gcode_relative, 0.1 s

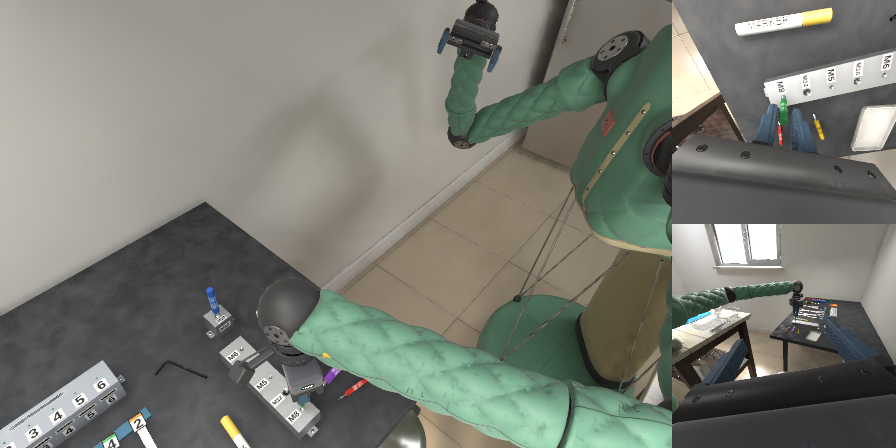R 513 -55 365, 23 97 -7, 95 -21 22, 110. L 774 655 96, 0 0 -100, 47 -88 0, 20. Camera 661 1010 798, 11 -73 -68, -99 -14 -1

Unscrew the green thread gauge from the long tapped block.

T2 G91 G1 X0.0 Y0.0 Z0.0 A0.0 B0.0 C0.0 S8.1
